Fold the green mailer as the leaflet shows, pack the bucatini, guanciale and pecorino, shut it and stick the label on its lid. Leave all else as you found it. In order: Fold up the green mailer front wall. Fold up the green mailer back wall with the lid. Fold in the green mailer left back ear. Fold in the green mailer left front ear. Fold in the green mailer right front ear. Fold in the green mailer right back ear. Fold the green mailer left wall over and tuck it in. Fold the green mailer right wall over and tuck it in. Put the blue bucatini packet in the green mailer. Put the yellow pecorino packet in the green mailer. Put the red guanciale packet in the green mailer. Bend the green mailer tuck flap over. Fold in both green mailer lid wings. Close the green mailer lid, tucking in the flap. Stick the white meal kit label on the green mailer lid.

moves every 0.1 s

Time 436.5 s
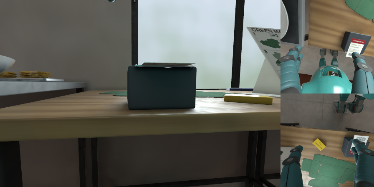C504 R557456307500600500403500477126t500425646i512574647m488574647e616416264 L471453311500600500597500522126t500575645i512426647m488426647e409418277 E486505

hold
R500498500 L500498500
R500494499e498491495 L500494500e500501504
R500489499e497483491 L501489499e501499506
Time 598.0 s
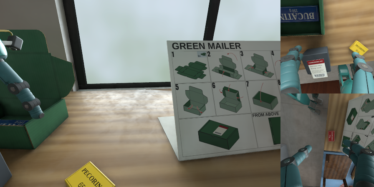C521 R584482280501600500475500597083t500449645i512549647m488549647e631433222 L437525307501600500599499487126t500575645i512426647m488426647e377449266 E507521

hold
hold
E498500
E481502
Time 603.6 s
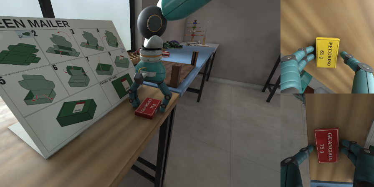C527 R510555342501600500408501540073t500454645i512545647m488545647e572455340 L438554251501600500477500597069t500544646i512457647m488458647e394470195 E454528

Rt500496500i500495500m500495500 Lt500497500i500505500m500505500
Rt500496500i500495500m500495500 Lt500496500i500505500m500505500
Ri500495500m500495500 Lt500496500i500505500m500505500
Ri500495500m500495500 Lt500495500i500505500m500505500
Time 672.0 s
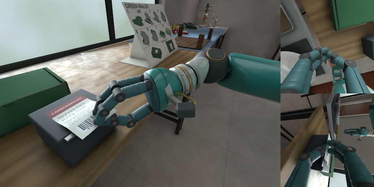C533 R486536294411524460478403491000t500494645i512507647m488508645e605524284 L412515269501600499586499552000t500505644i512496646m488497646e382448200 E468533

R498482501
R497476502
R496472503
R495467503
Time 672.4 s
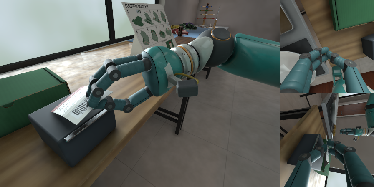C533 R485526295411524461478403490000t500494645i512506647m488508646e605521288 L412515269501600500586499552000t500505644i512496646m488497646e382448200 E468533

R496466503
R498478502
R499493501
hold
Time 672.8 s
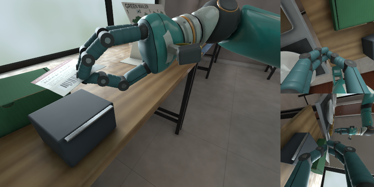C533 R484517296411524461478403490000t500494645i512506647m488508646e604517293 L412515269501600499586499552000t500505644i512496646m488497646e382448200 E468533

hold
E502499
E518492
E546480
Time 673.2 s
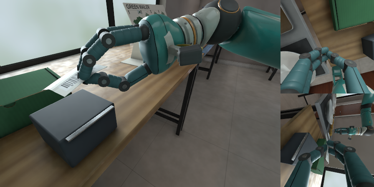C532 R485517297411524462478403491000t500494645i512506647m488508646e605518291 L413515270501600499586499550000t500505644i512496646m488497646e381448203 E469533

E580465
E609453
E627445
E629444
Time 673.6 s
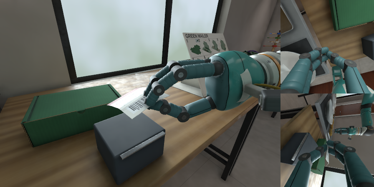C522 R513520296403524502476403501000t500494645i512506647m488508646e620521243 L436519301501600499599499511000t500505644i512496646m488497646e380452252 E493523

E616450
E588462
E552478
hold
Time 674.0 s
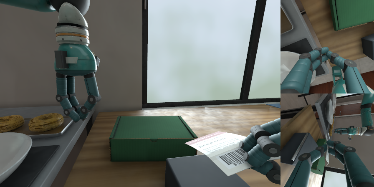C511 R539524285412524542478403511000t500494645i512506647m488508646e615525192 L472523321500600499595499469000t500505644i512496646m488497646e400456300 E518512

hold
hold
hold
hold
hold
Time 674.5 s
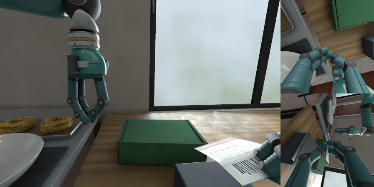C511 R541524284414524544479403511000t500494645i512506647m488508646e614525188 L474523322500600499594499466000t500505644i512496646m488497646e402456303 E519511

R495498520496502501500 L510502508500498498500
R489497539492504502500 L519503516499496496500
R488498548491504502500 L523504521499496496500
R488498547491504501500 L523504521499496496500
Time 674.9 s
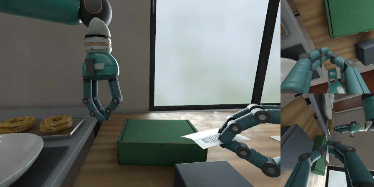C511 R537524300415527545482404523000t500494645i512506647m488508646e613525203 L483524329505600497596494471000t500505644i512496646m488497646e407458306 E519511

R488497546491505501500 L523504519500496495500
R488497545491505501500 L522504518500496495500
R488498546491505501500e488489543 L522504519500496495500
R488498546492505501500e486487542 L522504520500496495500
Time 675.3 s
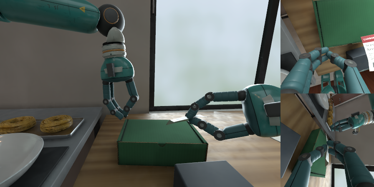C511 R531523321418532547486408537000t500494645i512506647m488508646e608521223 L493526337513599497596487477000t500505644i512496646m488497646e415462309 E519511

R488498546492505501500 L522504519499496496500
R488498546491506502500 L522504519499496496500
R487497546491506502500 L523504519500496495500
R488499542492505501500 L522504519500496495500
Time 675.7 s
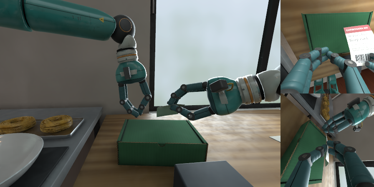C511 R526522341420536548491414550000t500494645i512506647m488508646e599516241 L503528346520598497597480483000t500505644i512496646m488497646e425465312 E519511

R493511525495503500500 L522504519500496495500
R499522506 L523504519500495495500
R501524496 L523503518500495496500
R500520494 L523503518500496496500
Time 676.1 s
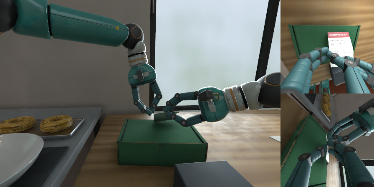C511 R524530344421538549492415553000t500494645i512506647m488508646e594517245 L513529354526596497596474490000t500505644i512496646m488497646e435469313 E519511

R500517494 L522504519499496495500
R500515495 L520504518499496496500
R500509497 L513502511
L505500504501499499500
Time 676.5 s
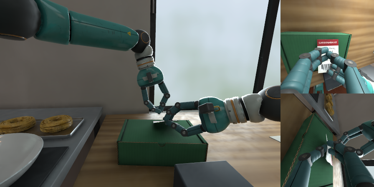C511 R524536342421538549492415552000t500494645i512506647m488508646e593520242 L521530360531595497595469494000t500505644i512496646m488497646e445472313 E519511

hold
hold
hold
hold
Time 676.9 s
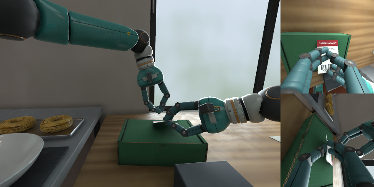C511 R524536342421538549492415553000t500494645i512506647m488508646e593520242 L521530360531595498595469495000t500505644i512496646m488497646e445472313 E519511

L507509497500500505500
R500500501 L513518495500500509500
R501500502 L513521494500501507500
L507518495501500504500
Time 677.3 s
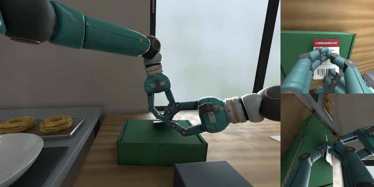C511 R524536343421538549492415553000t500494645i512506647m488508646e593520243 L525538358522597497597478494000t500505644i512496646m488497646e453474312 E519511

R499500501 L501515497
L500512498
L500512499
L501512498
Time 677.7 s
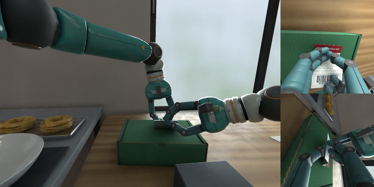C511 R524536343421538549492415552000t500494645i512507647m488508645e593520243 L525542358522598499598478495000t500505644i512497645m488498645e454476312 E519511

L500509498m500499500
R500500501 Li500499501
Lt500494498i500502500m500502500
Lt500486493i500508497m500509497
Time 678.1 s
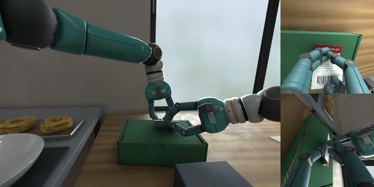C511 R525536343421538549492415553000t500494645i512507647m488508645e593520243 L525542358522598499597478495000t500505644i512498644m488498645e454476312 E519511

Rt500508497i500492497m500495499 Lt500478487i500514493m500515492
Rt500503499i500497499m500498500 L501506498t500478487m500515492
R500497502t500499500i500501500m500501500 L500505499
R500497503t500498500i500502500m500502500
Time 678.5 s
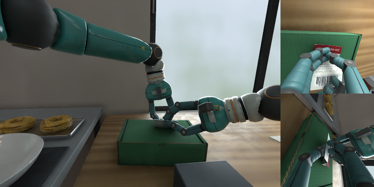C511 R525535343421538549492415553000t500493646i512508647m488508646e593520243 L525542358522598499597478494000t500502643i512499644m488500645e454476312 E519511

R499497503t500497500i500503500m500504500 Lt500481489
R499497502t500496500i500504500m500505500
Rt500490499i500507499m500507500
Rt500489499m500504500
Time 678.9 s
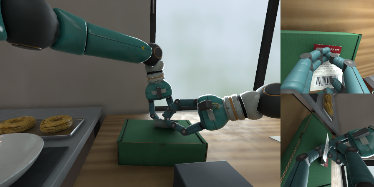C511 R524534344421538549492415553009t500487645i512512647m488514646e593519244 L525542358522598499597478494000t500502643i512499644m488500645e454476312 E519511

Rt500490500m500502501
Rt500494500i500502500
hold
Rt500499500
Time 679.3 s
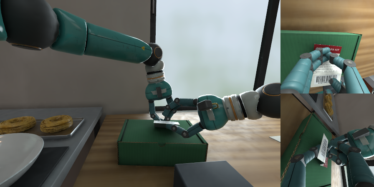C511 R524534344421538549492415553019t500479645i512515646m488515647e592519244 L525542358522598499597478494000t500502643i512499644m488500645e454476312 E519511

Rt500501500
Rt500503500
hold
Rt500504500
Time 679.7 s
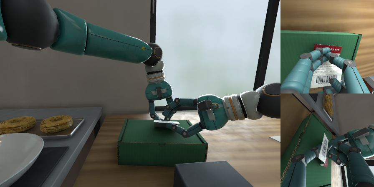C511 R524534344421538549492415553016t500481645i512515647m488515647e592519244 L525542358522598499597478494000t500502643i512499644m488500645e454476312 E519511

R500500500 L499504498
R500499498t500503500 L499504497
R500499496 L499505496
R500498494 L498505494
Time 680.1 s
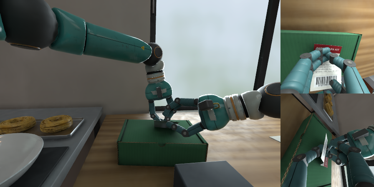C511 R524534342421538549492415553013t500484645i512515647m488515647e593519243 L525542357522598499597478495000t500502643i512499644m488500645e454476312 E519511

R500497491 L499504494
R500497489 L499504496
R499495487e511499491
R499494486
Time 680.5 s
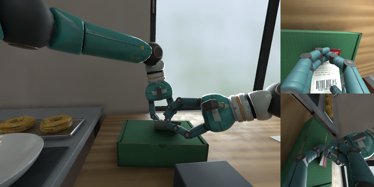C511 R524532337422538549492415552015t500483646i512515647m488515647e597520240 L525542356522598498597478494000t500502643i512499644m488500644e453476312 E519511

R499495490t500502499
hold
Rt500503499
Rt500502499
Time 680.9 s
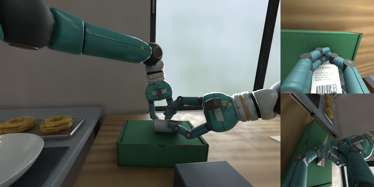C511 R524531336421538549492415552014t500484646i512515647m488515647e598519238 L525542356522598498597478495000t500502643i512499644m488500644e453476312 E519511

hold
hold
L498490507500500499500
L495476515499500497500
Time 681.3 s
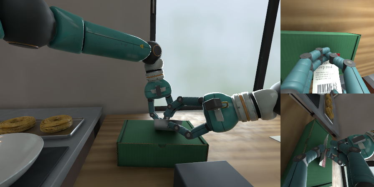C511 R524531336421538549492415553013t500485645i512515647m488515647e598519238 L524539358523597498597477495000t500501643i512499644m488500645e453475312 E519511

L491465520500500494500
L487466519500500492500
Rt500499500 L491479512500500494500
L497494504
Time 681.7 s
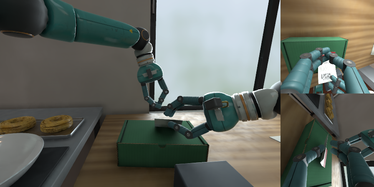C511 R524531336421538549492415552013t500485645i512515647m488515647e598519238 L521528364531595498595469495000t500501643i512499644m488500645e449471313 E519511

hold
hold
Lt500487493i500509496m500511495
R500501501 Lt500493496i500503498m500505497
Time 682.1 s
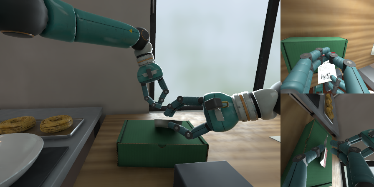C511 R524531336421538549492415552014t500484645i512515647m488515647e598519238 L521528364531595498595469495000t500502643i512498645m488499645e449471313 E519511

R502503505498497500500t500500501 L500503498t500499499i500498500m500501500
R502505509496495501500 L500504496t500502500i500496501m500498501
R502506511495494501500t500499501 L499505496t500502500
R501507510495494500500 L499505496m500499500
